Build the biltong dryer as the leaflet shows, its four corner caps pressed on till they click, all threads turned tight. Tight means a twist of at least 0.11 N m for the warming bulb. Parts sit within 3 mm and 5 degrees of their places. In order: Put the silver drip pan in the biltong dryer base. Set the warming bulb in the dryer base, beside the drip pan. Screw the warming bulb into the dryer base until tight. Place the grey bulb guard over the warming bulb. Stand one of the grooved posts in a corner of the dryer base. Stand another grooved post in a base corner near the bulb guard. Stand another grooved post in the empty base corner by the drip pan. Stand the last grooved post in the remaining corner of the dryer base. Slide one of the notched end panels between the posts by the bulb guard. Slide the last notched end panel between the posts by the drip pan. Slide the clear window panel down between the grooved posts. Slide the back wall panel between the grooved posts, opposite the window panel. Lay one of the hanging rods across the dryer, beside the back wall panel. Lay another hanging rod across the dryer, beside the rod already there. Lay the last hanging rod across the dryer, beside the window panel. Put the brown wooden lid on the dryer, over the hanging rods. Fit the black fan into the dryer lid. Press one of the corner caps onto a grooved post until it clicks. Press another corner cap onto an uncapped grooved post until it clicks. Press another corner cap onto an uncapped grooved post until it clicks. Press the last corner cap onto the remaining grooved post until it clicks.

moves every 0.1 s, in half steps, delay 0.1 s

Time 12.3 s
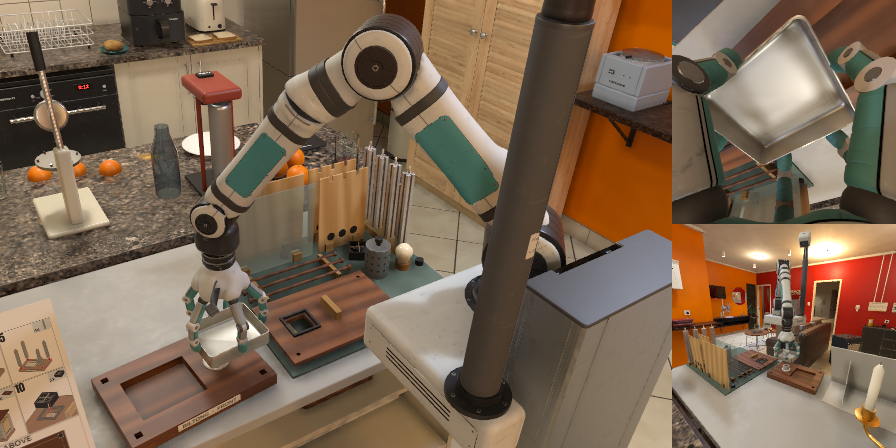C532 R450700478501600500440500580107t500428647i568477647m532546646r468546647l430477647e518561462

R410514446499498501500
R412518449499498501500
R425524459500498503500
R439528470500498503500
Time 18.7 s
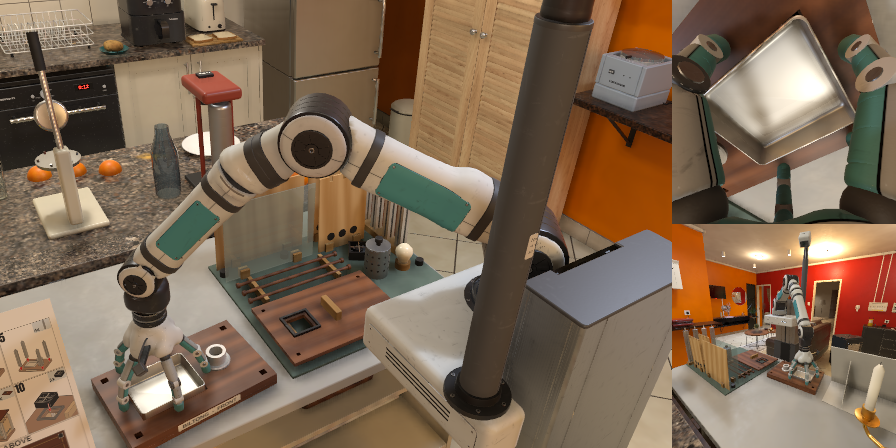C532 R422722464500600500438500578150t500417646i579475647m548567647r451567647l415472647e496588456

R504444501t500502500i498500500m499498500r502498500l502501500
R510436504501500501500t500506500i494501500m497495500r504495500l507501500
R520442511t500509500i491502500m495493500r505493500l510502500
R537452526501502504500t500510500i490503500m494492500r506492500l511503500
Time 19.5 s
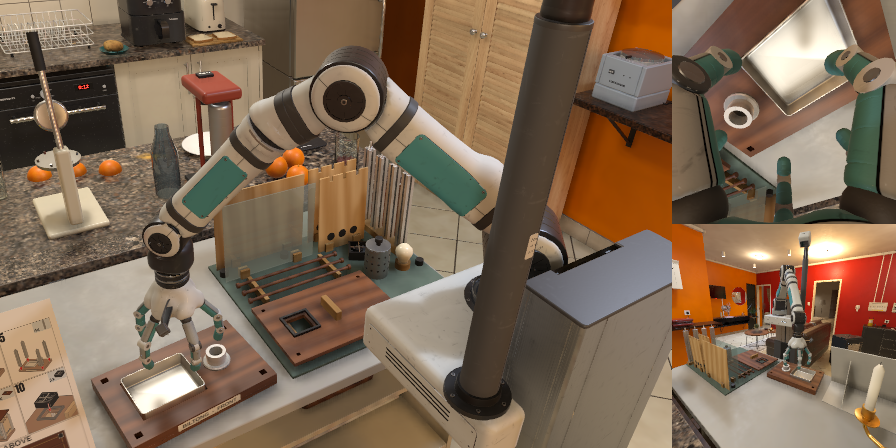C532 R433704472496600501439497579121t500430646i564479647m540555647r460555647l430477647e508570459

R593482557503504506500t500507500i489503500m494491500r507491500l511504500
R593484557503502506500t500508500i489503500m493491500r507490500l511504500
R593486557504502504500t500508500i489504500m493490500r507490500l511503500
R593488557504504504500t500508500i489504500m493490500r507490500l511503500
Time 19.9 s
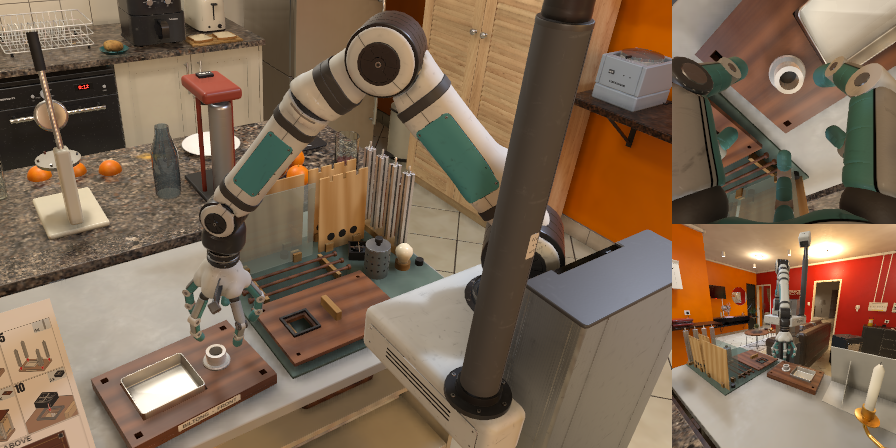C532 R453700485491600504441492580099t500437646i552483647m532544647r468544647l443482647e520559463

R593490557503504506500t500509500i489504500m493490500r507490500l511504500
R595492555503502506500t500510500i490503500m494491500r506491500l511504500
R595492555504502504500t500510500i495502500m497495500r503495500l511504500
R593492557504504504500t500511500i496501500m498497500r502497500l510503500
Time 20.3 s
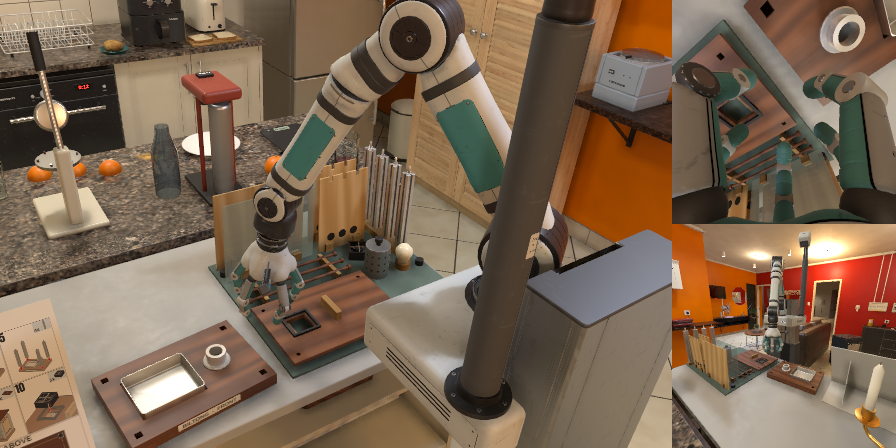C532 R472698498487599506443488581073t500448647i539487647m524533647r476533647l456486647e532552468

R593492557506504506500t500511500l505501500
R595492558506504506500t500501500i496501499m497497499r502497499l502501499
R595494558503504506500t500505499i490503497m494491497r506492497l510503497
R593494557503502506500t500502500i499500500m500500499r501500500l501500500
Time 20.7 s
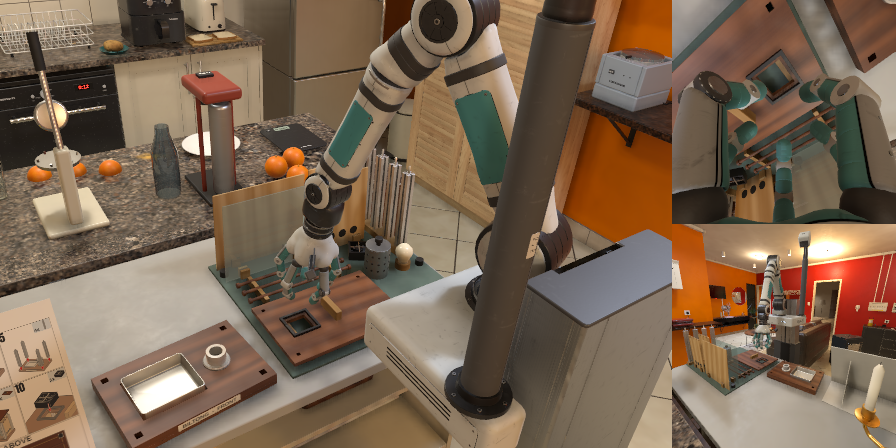C532 R492697510483598510446482582060t500460647i535489647m522530647r478530647l464488646e543547472

R593496557504502504500i498501500m499499500r501499500l502501500
R595496558504502504500t500502500i505499501m503504501r497504501l496499501
R595496558504502504500t500502500l498499501
R593496560506504506500
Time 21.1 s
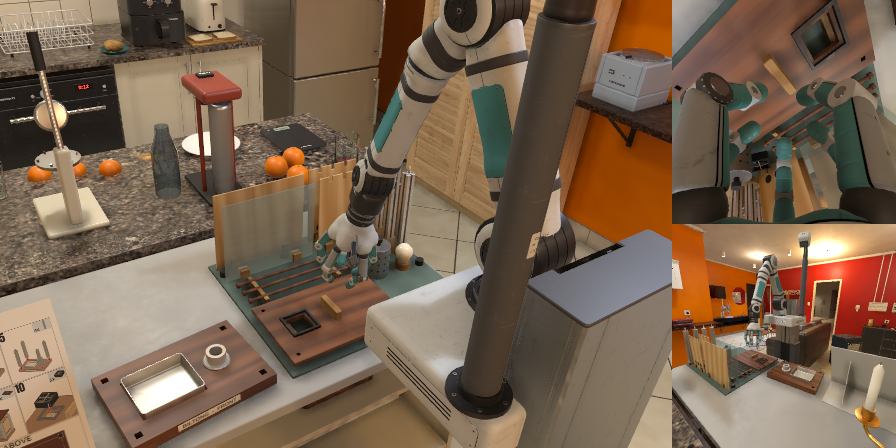C532 R512696523479597512449479583054t500462646i532490646m520527646r480527646l467489646e554545476

R592498561506504506500
R590498562504502504500
R589498564504502504500
R586500567503502506500
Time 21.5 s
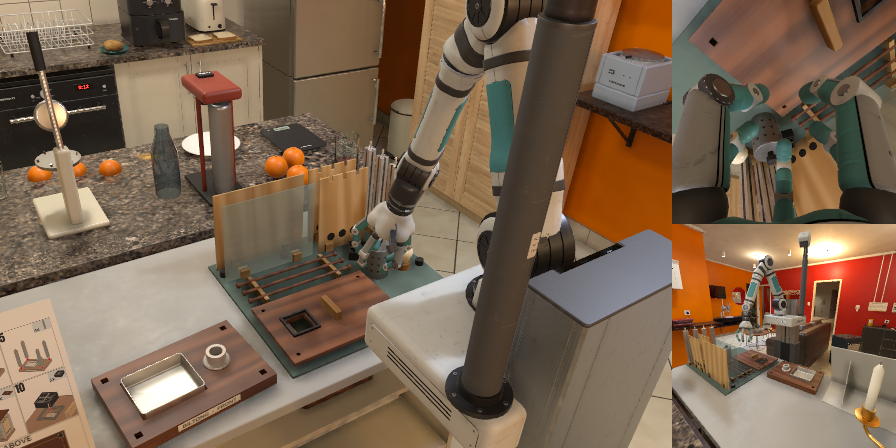C532 R531695536474595515452474584057t500464646i535489646m521529646r479529646l465488647e563546481

R583500569503502506500
R580500572504504504500
R572502575504504504500
R556504576504504504500
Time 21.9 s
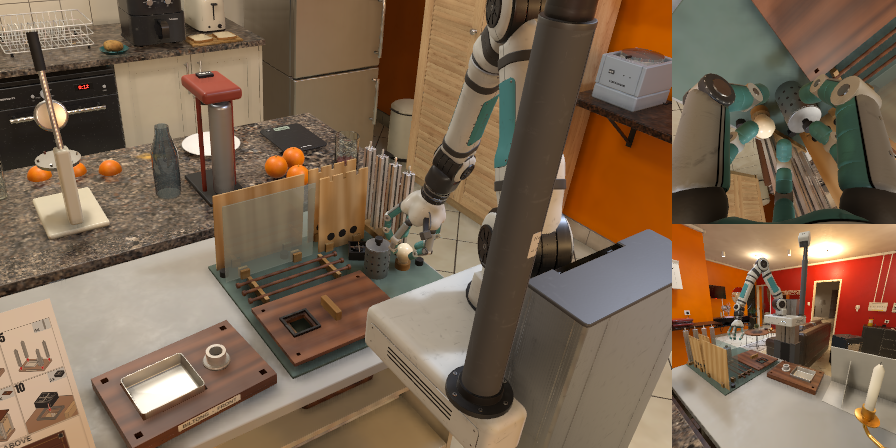C532 R549695552470594518455470584057t500464646i535489646m521529646r479530646l465488647e572549489

R537506576504502504500
R510510569504502504500
R490512558503502503500
R476510544503502503500
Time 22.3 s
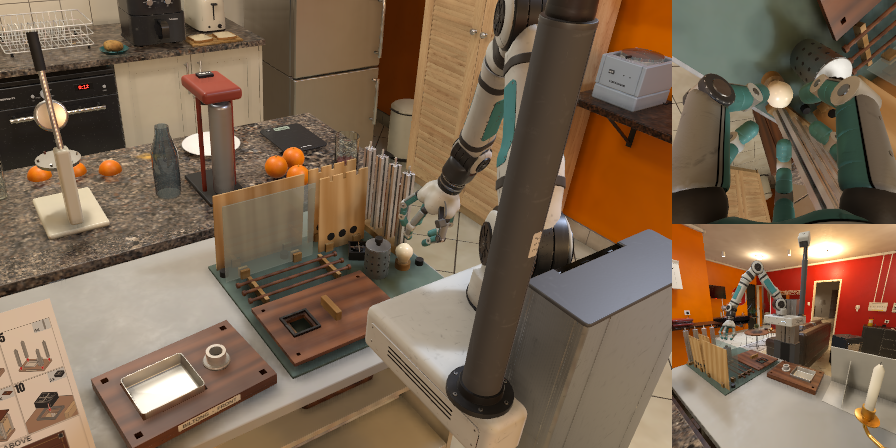C532 R557697568467592520457466584057t500464646i535489646m521529646r479530646l465488647e576555499

R473508530503502503500
R484502513
hold
R501496499
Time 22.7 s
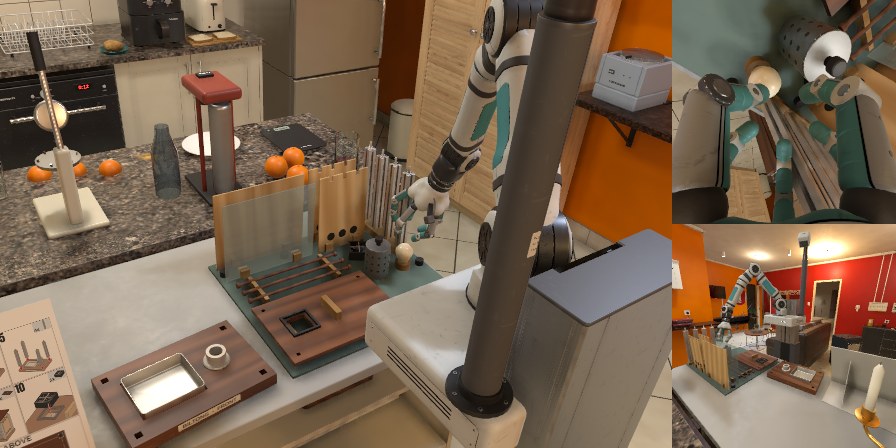C532 R552699575466592521459465584057t500464646i535489646m521529646r479530646l465488647e575558503

hold
hold
hold
R500500497
hold
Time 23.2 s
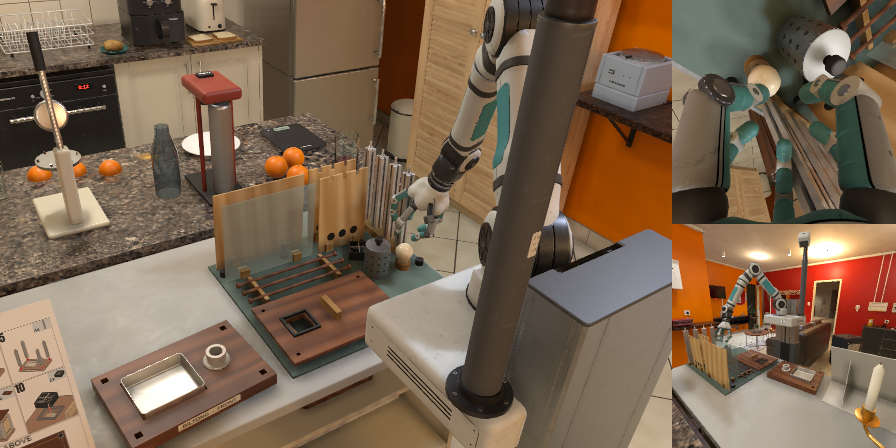C532 R552699576466591522459465584057t500464646i535489646m521529646r479530646l465488647e575558503

hold
R500498497
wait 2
R501516499
R500538497
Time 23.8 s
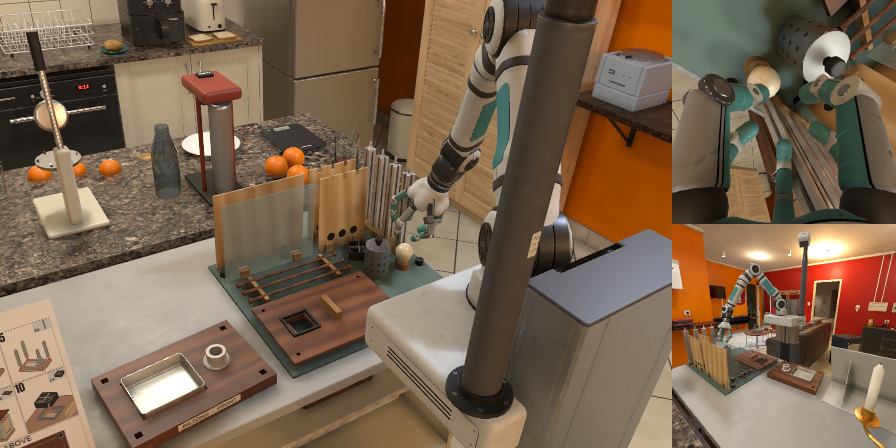C532 R552699575466591522459464584057t500464646i535489646m521529646r479530646l465488647e574558503

R499558499
R500568500
R501564499
R503548497
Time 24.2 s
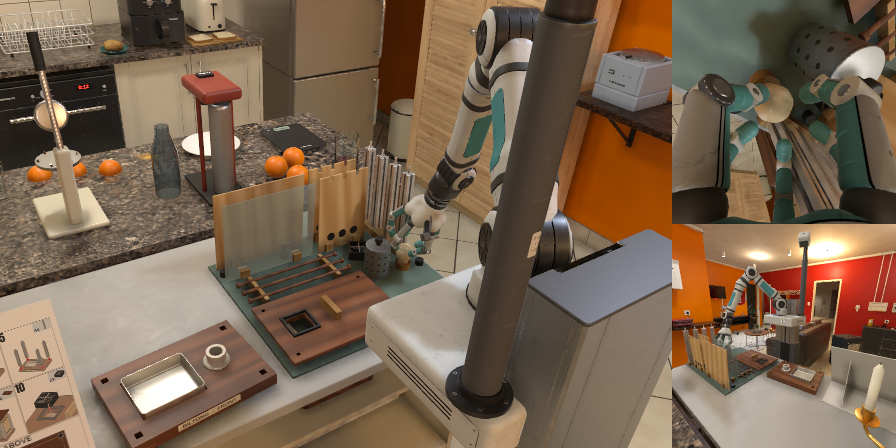C532 R551713575466591521459465584057t500464646i535489646m521529646r479530646l465488647e574565511

R503526497
R501508496
R500500497
Ri499500500l501501500
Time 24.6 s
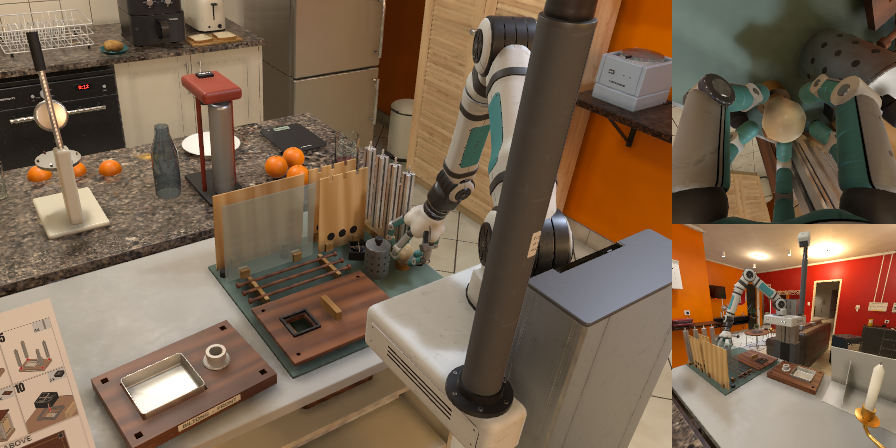C532 R552718575466591522459465584057t500464646i535489646m521529646r479529646l465488647e574570515

Rt500504500i496501500m498497500r502497500l504502500
Rl505502500
Rt500504500i496501500m498497500r503497500l505502500
Rt500504500i496501500m498497500r503497500l505502500
Rt500504500i496501500m498497500r502496500l505502500
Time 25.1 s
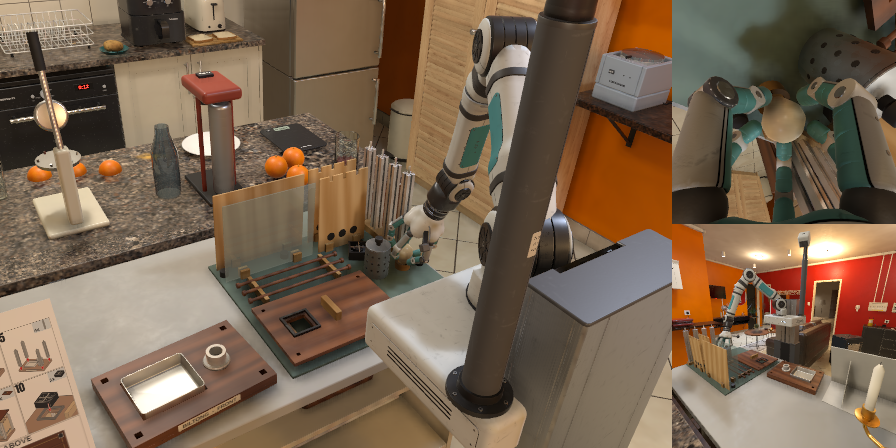C532 R552718575466591522459465584050t500468646i531490646m520527646r480527646l470490647e574570515

Rt500504500i496501500m498497500r502496500l505501500
Rt500504500i496501500m497497500r502496500l505501500
Rt500504500i501500500m497497500r503497500l501500499
Rt500501500i498501500m499499500r501499500l503501499
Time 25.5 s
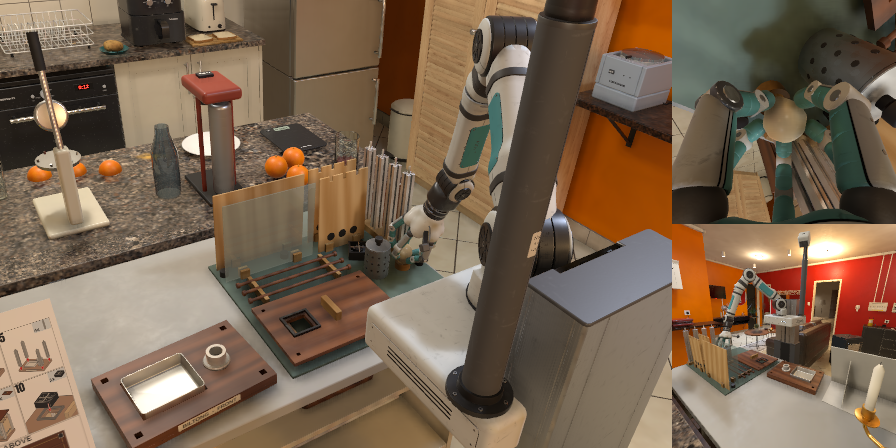C532 R552718575466591522459465584042t500472647i528491647m517524647r483523647l474492647e574570515

Rt500505497i491503496m495493496r505493496l510503495
Rt500510495i483505493m491487493r509488493l517505493
Rt500513494i481506490m489485491r511485491l520506490
Ri482506491r510486492l519506491
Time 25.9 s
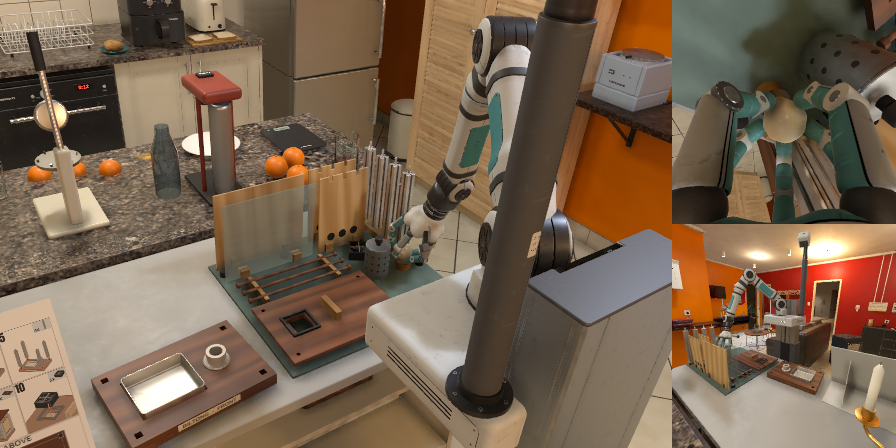C532 R552718575466591522459465584039t500473646i527491646m517523646r484522646l475492646e574570515

hold
Rl518505491
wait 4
R501474496
R503450492500496500500
R506440477500486500500
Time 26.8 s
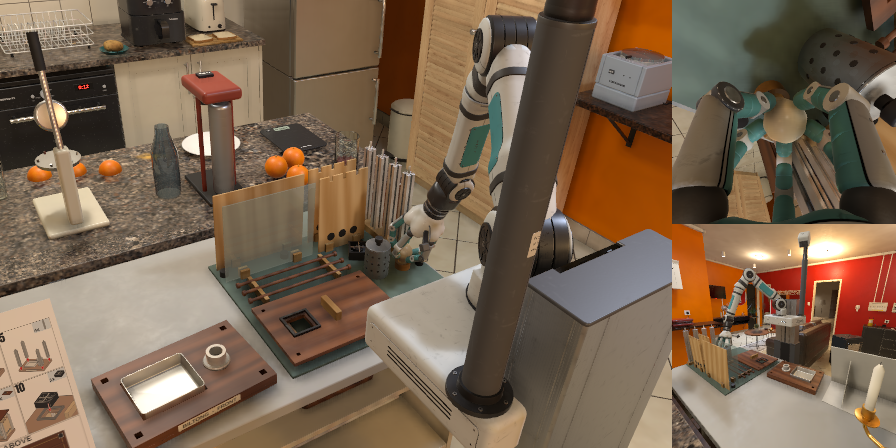C532 R552716575466591522459465584038t500474646i527492646m517523646r484522646l475492646e574569514

R509444460500474500500
R504448439500462500500
R494452426500452500500
R478458421500448500500
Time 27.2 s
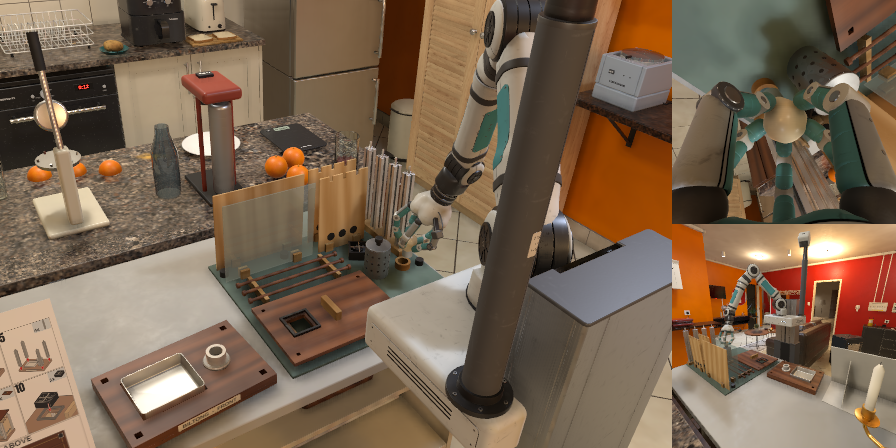C532 R553704567463591516444464575038t500474646i527492646m517523646r484522646l475492646e576559505

R462462419499446501500
R448468422499446501500
R441472426500446500500
R434476431500446500500
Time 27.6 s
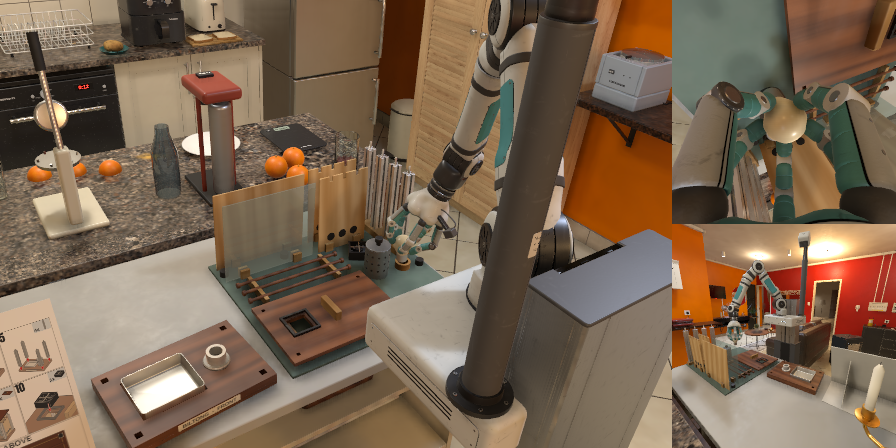C532 R545696550459591500420464548038t500474646i527492646m517523646r484522646l475492646e573552496

R429478432497446500500
R425482436497446500500
R424482438499446501500
R422484439499446501500
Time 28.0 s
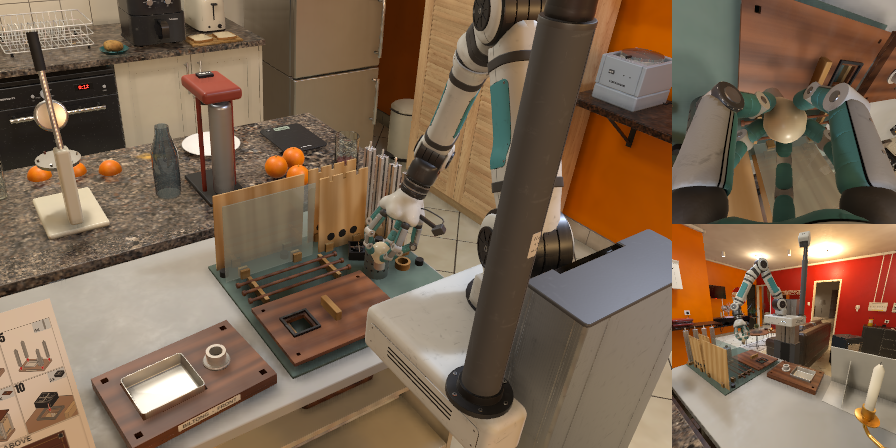C532 R530692535463592484407465513038t500474646i527492646m517523646r484522646l475492646e566550490

R422486442500448500500
R419488445501448501500
R418488443499448501500
R417488445499446501500i482505492r509485492
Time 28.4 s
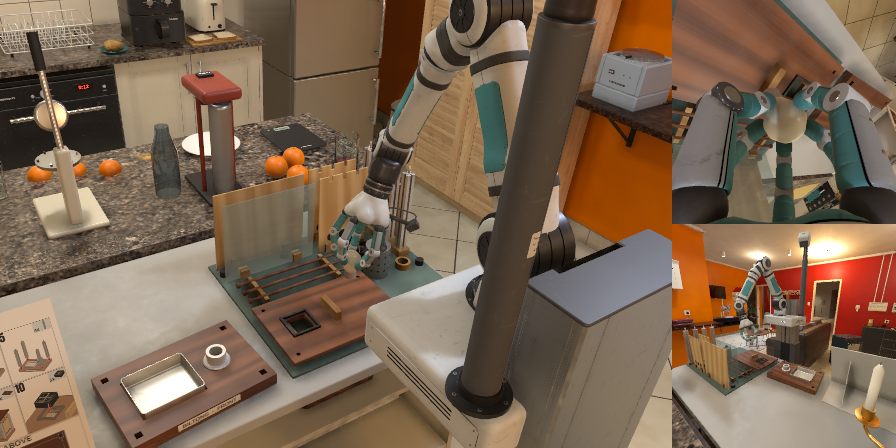C532 R513689522473592471410465475038t500474646i527492646m517523646r484522646l475492646e556549486

R418490446499446501500
R418492446499448501500
R418494446499448501500
R417496445499448501500
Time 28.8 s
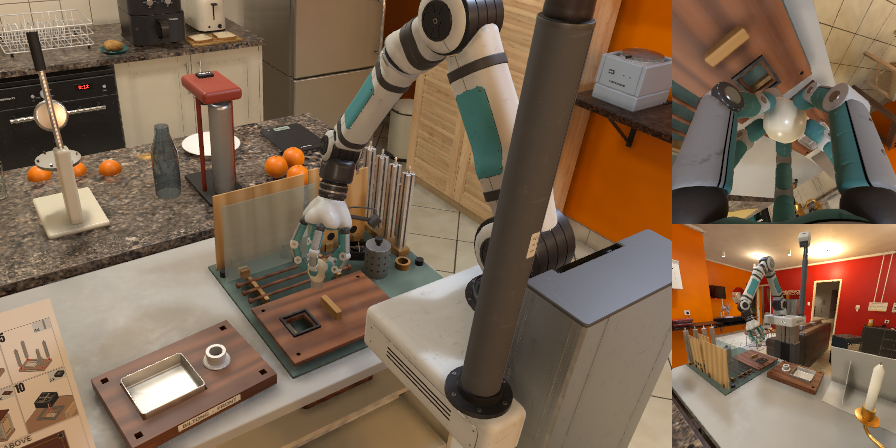C532 R494687510487592462426465442038t500474646i527492646m517523646r484522646l475492646e545552483

R417496445499448501500
R418498446500448503500
R418502446500448503500
R418506446499448501500
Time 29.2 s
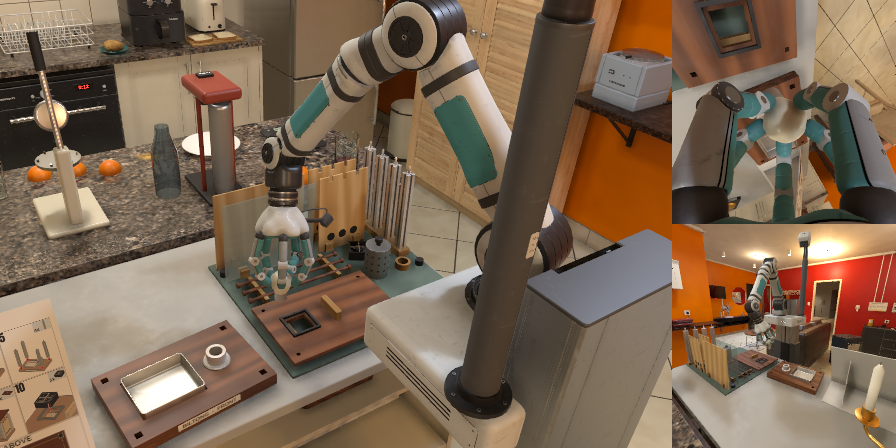C532 R476687498502591460455465418038t500474646i527492646m517523646r484522646l475492646e532557480

R418512446500448500500
R419520448500448500500
R425528450499448501500
R438540460500452503500
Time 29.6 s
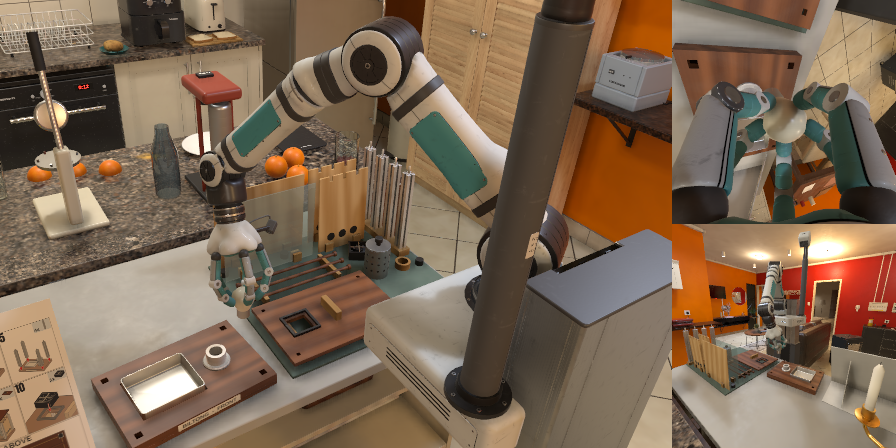C532 R458690487518591464490465407038t500474646i527492646m517523646r484522646l475492646e517566475

R452548469500458503500
R470548482499470501500i482504491m490485492r510486492l517505492
R484540490500482500500
R496522496501492501500
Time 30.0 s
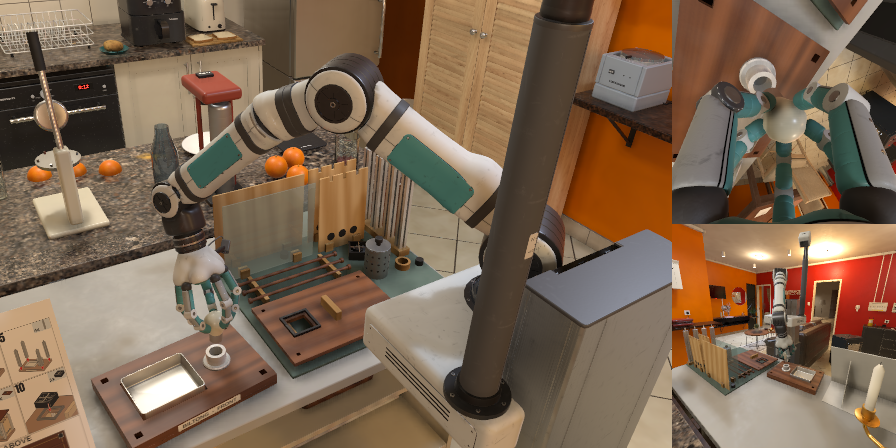C532 R447700480528591470519464409038t500474646i527491646m517523646r484522646l475492646e505579472

R503506497
hold
hold
hold
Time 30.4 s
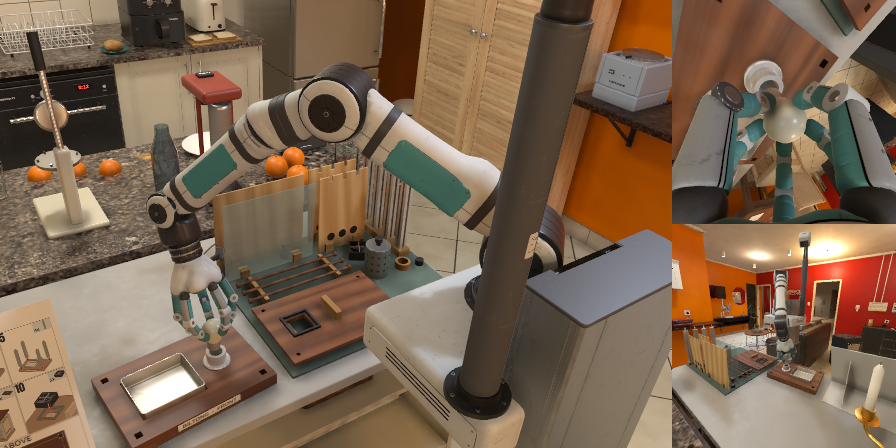C532 R446703480529591472523465409038t500474646i527491646m517522646r484522646l475492646e503581471

hold
hold
R504498501
hold
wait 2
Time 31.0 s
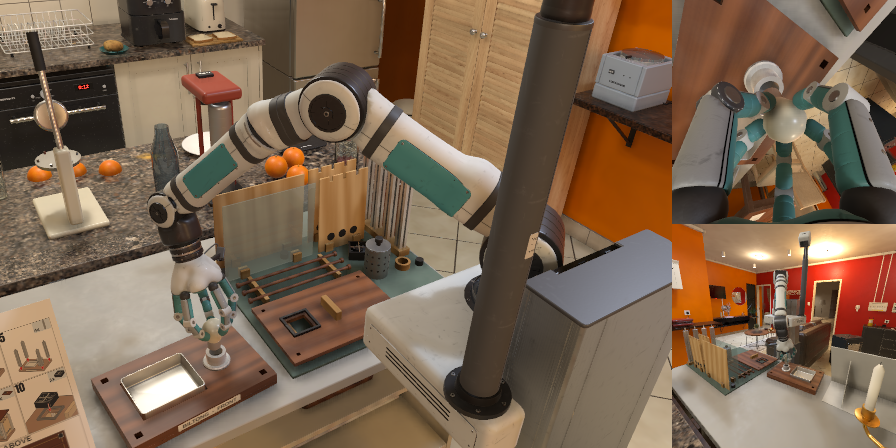C532 R446703480529591472523465409038t500474646i527491646m517522646r484522646l475492646e503581472

R504500499
R504504499
R506508497
R506508500
R506508500
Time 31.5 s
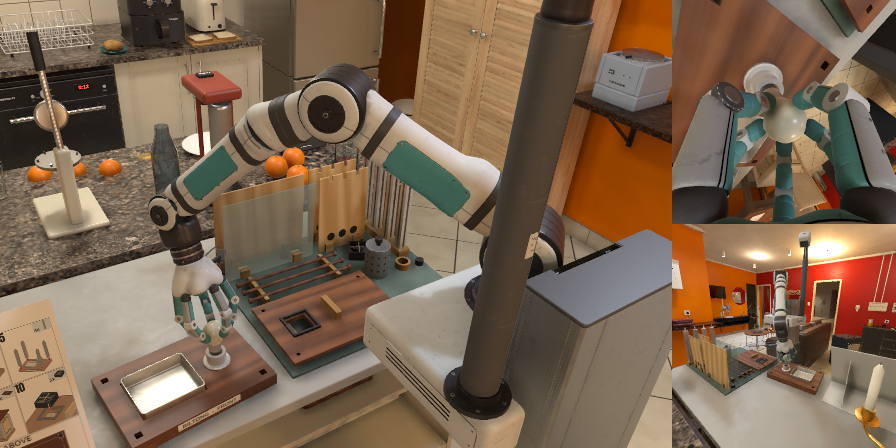C532 R447705480529591472523465409038t500474646i527491646m517522646r484522646l475492646e503582472

R503508500
R503508497
R501508499
R503506500499500499500
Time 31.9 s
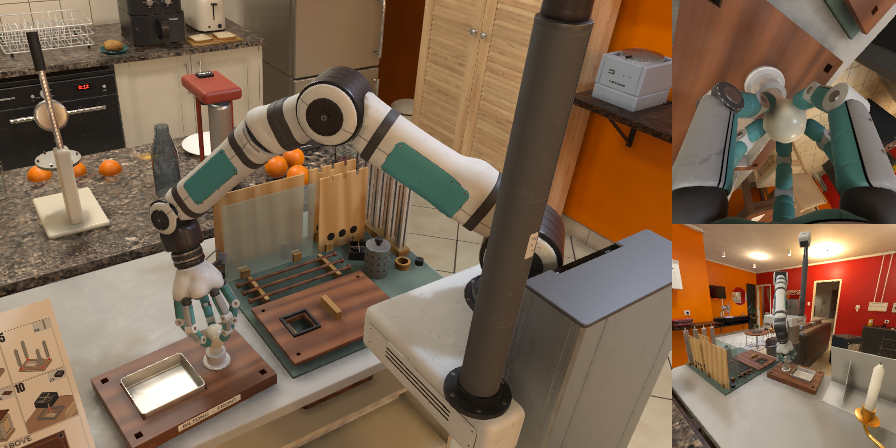C532 R447707480529591472523465409038t500474646i527491646m517522646r484522646l475492646e502583472

R501506501i482505491r509485492
R500506500499500496500
R500504500
R503498500500500500500
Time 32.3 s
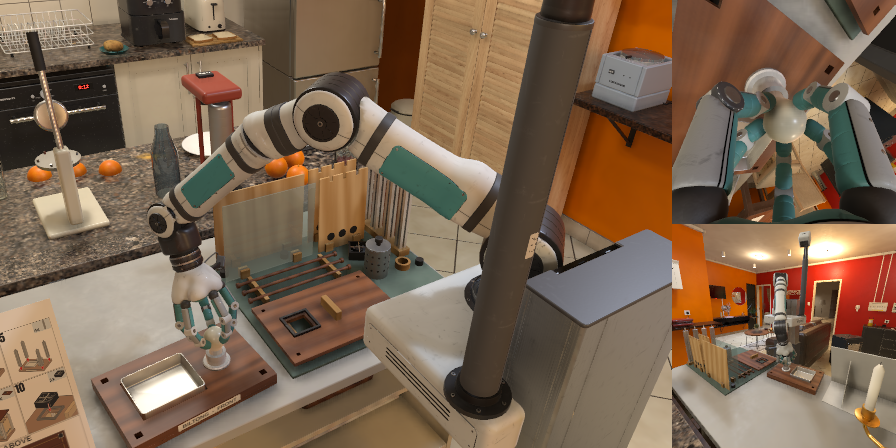C532 R447708480532590471522463410038t500474646i527491646m517523646r484522646l475492647e501586472

hold
hold
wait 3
R504498499501502501500
R506498500501514501500
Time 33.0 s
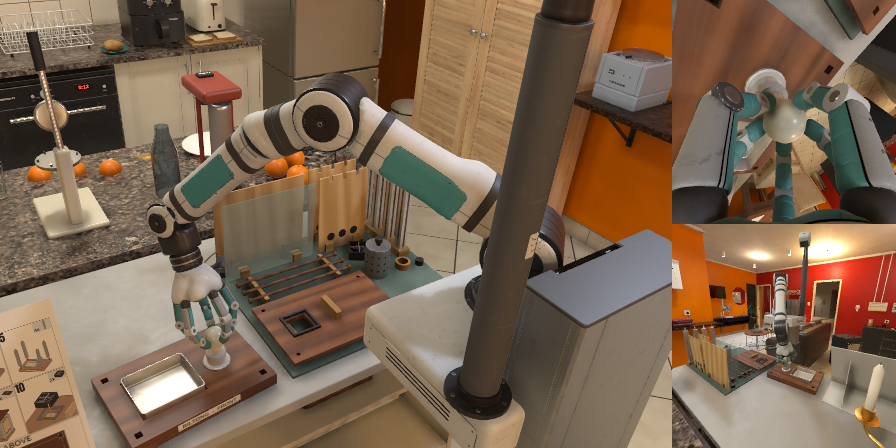C532 R447708480531590471522463410038t500474646i526491646m517522646r484522646l475492647e501586472

R504498501501530501500t500511495i484505492m491487493r508486493l516504493
R506498503500552500500r508487493
R508498503499568501500t500510495i484504493l515504493
R508498503499576501500m492488493
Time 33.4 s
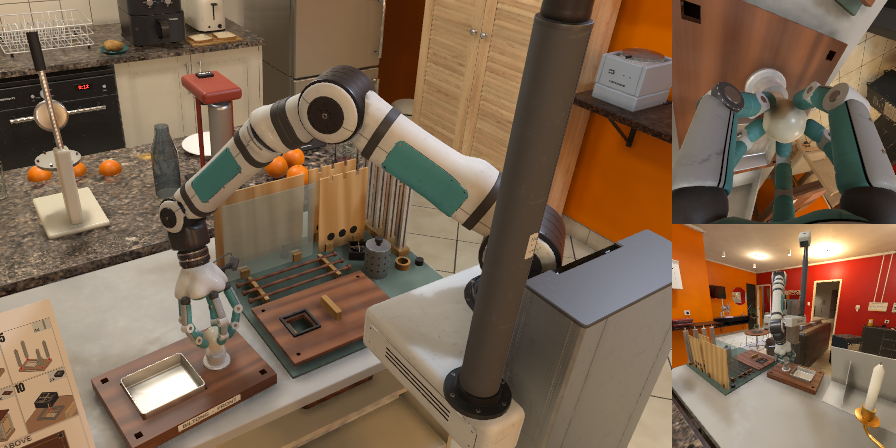C532 R447708480521591463495464407038t500473646i527491646m517523646r484522646l475492647e503583474

R508498500500578500500i485504493
R508498500500576500500
R508498500500576500500
R510498499500576500500
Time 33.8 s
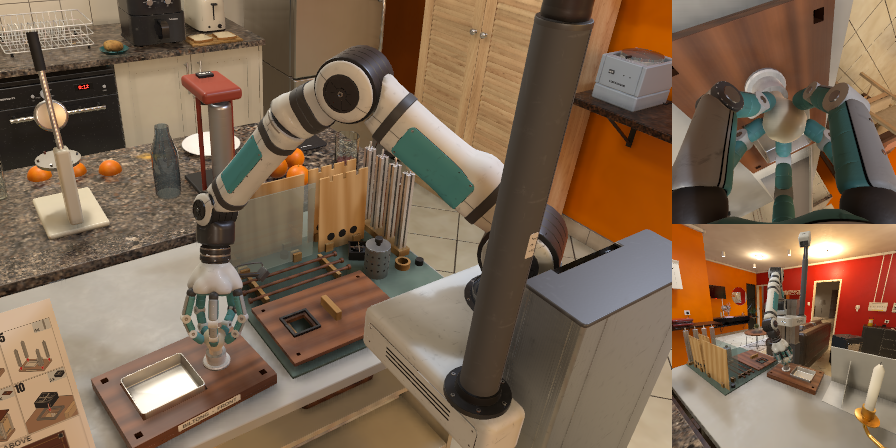C532 R447708480498591458446463424038t500473646i527491646m517522645r484521646l475492647e509576477

R510498499500578500500
R508498497500578500500
R508498497500576500500
R507498496500576500500
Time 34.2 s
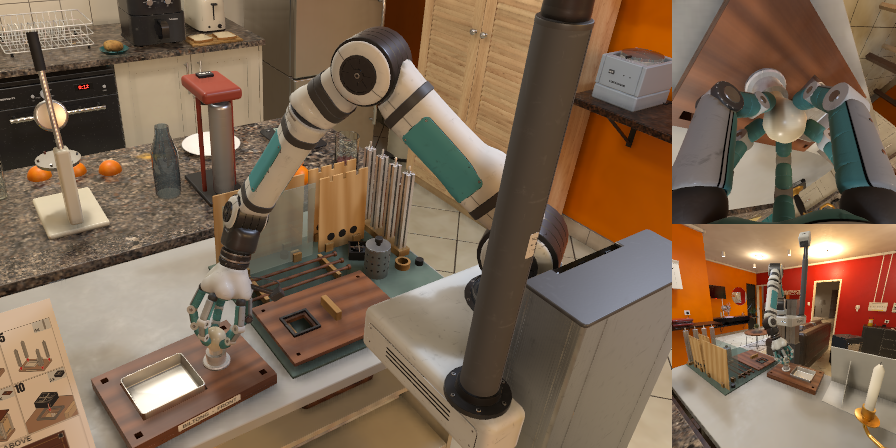C532 R447709480475591466413463467038t500473646i527491646m517522645r484521646l475492647e515569476

R507498496500576500500
R507498496500574500500
R506498494500570500500
R506498494501560499500
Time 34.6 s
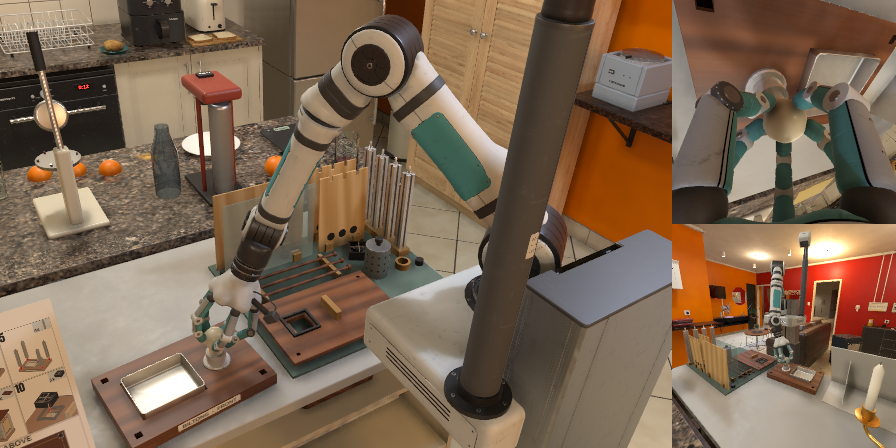C532 R448709480461591484409464518038t500473646i527491646m517522645r484522646l475492647e518563471

R504498496501548499500
R504498496500528500500
hold
Rm492489494r507488493
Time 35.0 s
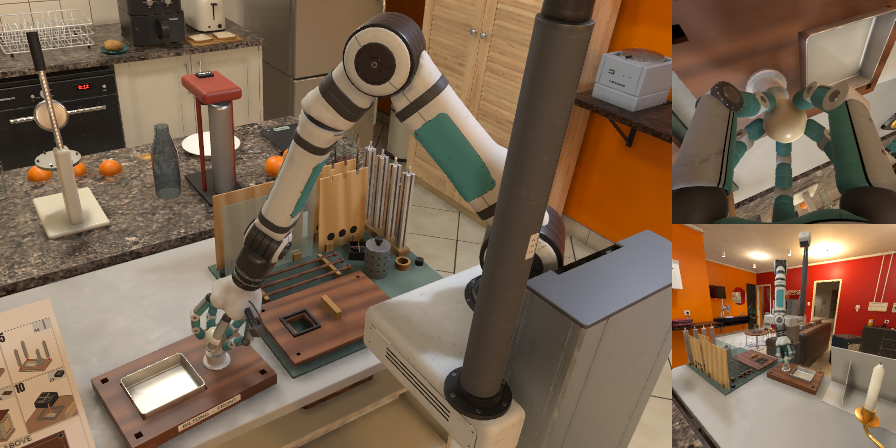C532 R448709480458591497418464544038t500473646i527491646m517522645r484522646l475492647e519561467

R504498499
Rt500508496i487504494m493490495r506489494l513504494
Rt500504499i494501498m497496498r503495498l505502498
Rt500499500i500499500m501500500r500500501l500499500
Rr500501500l499500500
Rt500499500i501500500m500501500l499500500
Rr499500500l499500500
Rt500498500i502499500m501501500r498501500l498499500
Rt500494500i506498500m504505500r496505500l494498500
